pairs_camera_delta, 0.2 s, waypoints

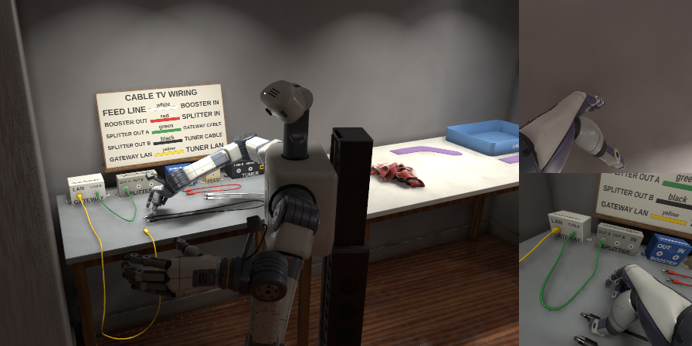R -437 147 1936, -46 86 24, -33 -41 85, 49, tips 17 2 124, 15 90 125, 6 43 74, -10 40 66, -21 39 60. L -199 147 915, -77 -24 59, 63 -19 75, 96, tips 15 12 123, 21 -106 124, 4 -106 125, -13 -107 122, -28 -104 102. Base. Camera 849, 0 -93 -36

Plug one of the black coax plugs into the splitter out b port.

R: position x=+0 y=+0 z=+12 rotation rx=+0.4 ry=+3.8 rz=+1.2 grip=-1 thumb thumb_x=-3 thumb_y=+1 thumb_z=+0 middle middle_x=+0 middle_y=+0 middle_z=+0 ring ring_x=+0 ring_y=+0 ring_z=+0 little little_x=+0 little_y=+0 little_z=+0 | L: position x=-1 y=-1 z=+1 rotation rx=+0.0 ry=+0.0 rz=-0.1 | base forward=+0 left=+0 turn_left=+0.0
